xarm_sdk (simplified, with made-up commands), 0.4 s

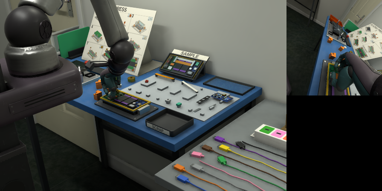R 364 151 28, -2 6 -100, 25 97 5, 7, tips 18 31 106, 18 63 108, 7 44 74, -10 40 66, -21 39 59. Base. Camera -308 -952 617, 54 73 -42, 78 -63 -8
arm.set_servo_cartesian([364.1, 151.2, 28.2, 177.1, -2.1, 165.9])
arm.set_gripper_position(61)
arm.move_thumb(17.8, 31.4, 106.2)
arm.move_index(17.9, 63.0, 108.2)
arm.move_middle(6.6, 43.6, 73.6)
arm.move_ring(-9.8, 40.0, 66.1)
arm.move_little(-21.4, 39.3, 59.3)
base.move(0.0, 0.0, 0.0)

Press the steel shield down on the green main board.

arm.set_servo_cartesian([368.4, 151.0, 25.1, 177.1, -1.8, 165.9])
arm.set_gripper_position(75)
arm.move_thumb(17.6, 30.3, 107.0)
arm.move_index(17.6, 62.9, 108.1)
arm.move_middle(6.6, 43.4, 73.3)
arm.move_ring(-9.8, 40.0, 65.4)
arm.move_little(-21.0, 39.5, 58.5)
